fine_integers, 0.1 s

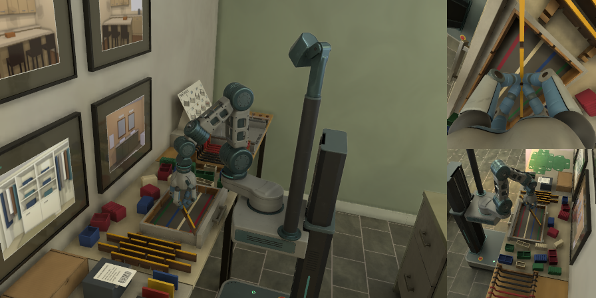R 390 102 889, 0 0 -100, 99 -13 0, 7, tips 0 -12 156, 13 0 156, 0 13 156, -13 0 156. Base. Camera -83 1344 1749, 22 -88 -41, -96 -28 7
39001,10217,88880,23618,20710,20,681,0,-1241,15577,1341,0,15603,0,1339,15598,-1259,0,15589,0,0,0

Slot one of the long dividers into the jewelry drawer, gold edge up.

38145,6952,88887,25341,18556,29,0,0,1119,14051,-2204,0,12867,0,-2203,12924,2122,0,12974,2,0,-2
